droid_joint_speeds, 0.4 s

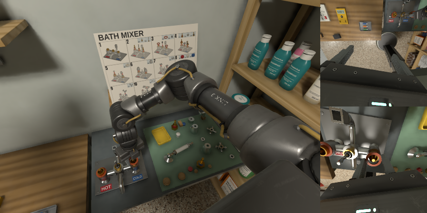R joints 84 8 -115 93 -65 -7 -18, 477 -79 115, 0 0 -100, 20 -98 0, 43. L joints 152 37 -123 123 -71 44 147, 400 271 531, 0 0 -100, -39 -92 0, 110. Torso joints 930. Base. Head -27 43. Camera 124 -38 767, 65 -33 -69, -46 -89 0

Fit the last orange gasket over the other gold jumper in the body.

[-0.03, -0.01, -0.02, -0.05, 0.02, -0.01, -0.04, 0.70, 0.00, 0.00, 0.00, 0.00, 0.00, 0.00, 0.00, 0.00, 0.000, 0.000, 0.000, 0.000, 0.00, 0.00]
